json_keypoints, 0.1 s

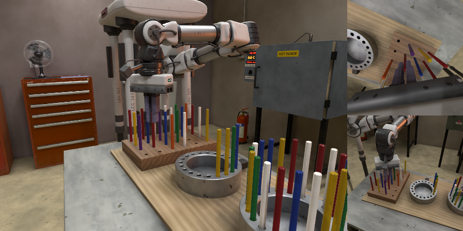R 602 -243 132, 0 0 -100, -81 -58 0, 8. Base. Camera 1190 -480 289, -86 45 -23, 46 89 -2
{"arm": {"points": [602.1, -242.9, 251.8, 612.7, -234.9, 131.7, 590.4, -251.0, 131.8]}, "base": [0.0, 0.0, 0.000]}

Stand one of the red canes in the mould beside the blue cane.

{"arm": {"points": [602.0, -242.9, 266.1, 609.8, -237.1, 146.1, 593.4, -248.9, 146.2]}}
